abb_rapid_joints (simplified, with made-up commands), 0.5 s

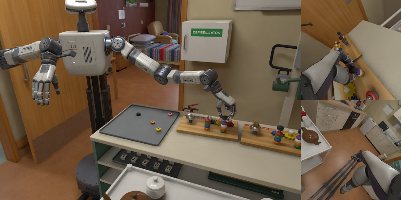R joints 88 13 -76 86 -127 90 -112, 624 21 298, 0 0 -100, 100 0 0, 96, tips 15 -12 123, 21 106 124, 4 106 125, -13 107 122, -28 104 102. L joints 26 55 22 52 19 -67 22, 450 820 115, 0 0 -100, -44 -90 0, 19, tips 15 -30 124, 24 -64 125, 6 -63 125, -10 -40 62, -21 -40 56. Torso joints 764. Base. Camera 1474 485 640, -92 -5 -39, -4 100 -2
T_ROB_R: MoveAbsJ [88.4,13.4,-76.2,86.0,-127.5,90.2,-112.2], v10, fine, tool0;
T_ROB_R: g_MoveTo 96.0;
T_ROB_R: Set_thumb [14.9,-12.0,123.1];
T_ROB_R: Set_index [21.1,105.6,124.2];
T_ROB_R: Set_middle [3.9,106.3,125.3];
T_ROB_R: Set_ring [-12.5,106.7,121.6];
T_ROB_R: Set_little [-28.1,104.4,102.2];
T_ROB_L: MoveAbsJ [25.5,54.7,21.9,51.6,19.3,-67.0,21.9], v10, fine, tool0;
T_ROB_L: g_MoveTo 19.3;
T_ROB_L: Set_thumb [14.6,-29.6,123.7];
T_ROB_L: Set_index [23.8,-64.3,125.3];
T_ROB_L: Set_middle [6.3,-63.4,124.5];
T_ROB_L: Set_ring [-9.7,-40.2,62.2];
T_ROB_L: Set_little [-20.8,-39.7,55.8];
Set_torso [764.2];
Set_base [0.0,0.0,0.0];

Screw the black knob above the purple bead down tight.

T_ROB_L: MoveAbsJ [24.1,55.9,23.7,50.1,27.3,-64.4,9.0], v20, fine, tool0;
T_ROB_L: g_MoveTo 4.1;
T_ROB_L: Set_thumb [16.9,-44.5,119.1];
T_ROB_L: Set_index [22.7,-55.0,122.3];
T_ROB_L: Set_middle [6.1,-56.3,121.8];
T_ROB_L: Set_ring [-9.7,-40.7,58.0];
T_ROB_L: Set_little [-21.1,-40.7,52.3];
